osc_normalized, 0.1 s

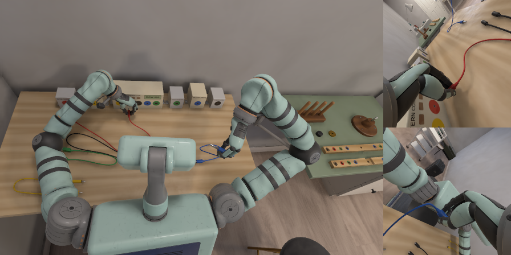R 274 -206 1107, 8 24 -97, -94 33 0, 9, tips 13 29 105, 18 50 105, 2 50 106. L 611 80 851, -1 1 -100, 1 100 1, 6, tips 12 -30 105, 16 -48 105, 4 -48 105. Base. Camera 4 39 1653, 53 -24 -81, -15 -97 19

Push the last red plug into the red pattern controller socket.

[0.000, 0.000, 0.000, 0.000, 0.000, 0.000, 1.00, 0.000, 0.000, 0.000, 0.000, 0.000, 0.000, 0.000, 0.000, 0.000, 0.027, -0.007, -0.003, -0.006, -0.011, -0.014, 1.00, 0.000, 0.000, 0.000, 0.000, 0.000, 0.000, 0.000, 0.000, 0.000, 0.000, 0.000, 0.000]
